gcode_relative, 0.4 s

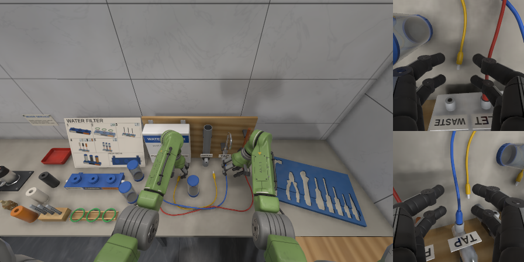R 543 -167 119, 1 34 -94, -4 94 34, 39, tips 18 -28 147, 18 28 147, -18 28 147, -18 -28 147. L 542 101 101, 0 0 -100, 11 99 0, 39, tips 19 27 146, 18 -27 147, -18 -28 146, -18 28 147. Base. Camera 118 0 831, 71 0 -71, 1 -100 0

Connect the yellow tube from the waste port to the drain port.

T1 G91 G1 X-34.5 Y42.8 Z2.2 A-5.1 B-0.2 C0.8 S38.5
T2 G91 G1 X-0.1 Y0.8 Z-25.0 A0.1 B0.2 C1.3 S38.3
